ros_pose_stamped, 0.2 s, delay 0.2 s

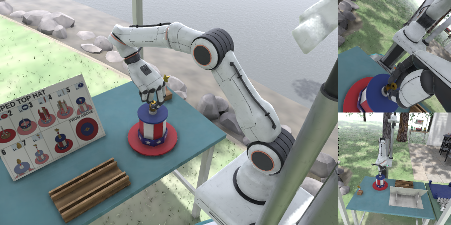R 582 43 1021, 0 -3 -100, -99 -13 0, 12, tips 21 50 176, 33 83 178, 8 83 177, -14 60 80, -31 60 72. Base. Camera -168 661 1857, 53 -51 -68, -66 -75 4
pose: {position: {x: 0.5823, y: 0.0434, z: 1.0215}, orientation: {x: 0.753, y: -0.658, z: 0.009, w: 0.011}}
gripper: {position: 0.0122}
thumb: {thumb_x: 0.0213, thumb_y: 0.0498, thumb_z: 0.1756}
index: {index_x: 0.0334, index_y: 0.0832, index_z: 0.1778}
middle: {middle_x: 0.0082, middle_y: 0.0833, middle_z: 0.1775}
ring: {ring_x: -0.0141, ring_y: 0.0601, ring_z: 0.0798}
little: {little_x: -0.0313, little_y: 0.0598, little_z: 0.0723}
base: {forward: 0.0000, left: 0.0000, turn_left: 0.000}

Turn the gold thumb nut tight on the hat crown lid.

pose: {position: {x: 0.5840, y: 0.0425, z: 1.0204}, orientation: {x: 0.594, y: -0.805, z: 0.003, w: 0.005}}
gripper: {position: 0.0000}
thumb: {thumb_x: 0.0224, thumb_y: 0.0538, thumb_z: 0.1746}
index: {index_x: 0.0334, index_y: 0.0802, index_z: 0.1768}
middle: {middle_x: 0.0082, middle_y: 0.0802, middle_z: 0.1763}
ring: {ring_x: -0.0141, ring_y: 0.0611, ring_z: 0.0798}
little: {little_x: -0.0308, little_y: 0.0598, little_z: 0.0722}
base: {forward: 0.0000, left: 0.0001, turn_left: 0.000}
